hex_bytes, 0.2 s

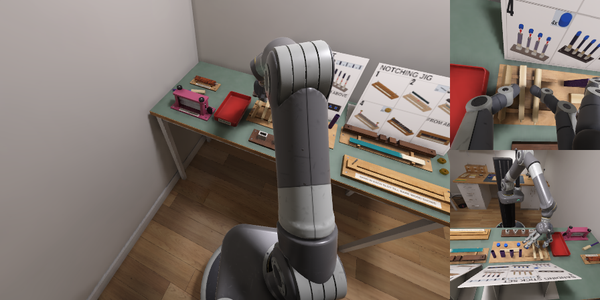R 217 630 754, 27 88 40, 92 -11 -39, 19, tips 0 -22 175, 30 122 160, 0 20 178, -30 122 160. Base. Camera 715, 0 82 58, 100 0 0

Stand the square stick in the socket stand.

7A37E588C800800800DE9800800800800800800800800800800800800800800800
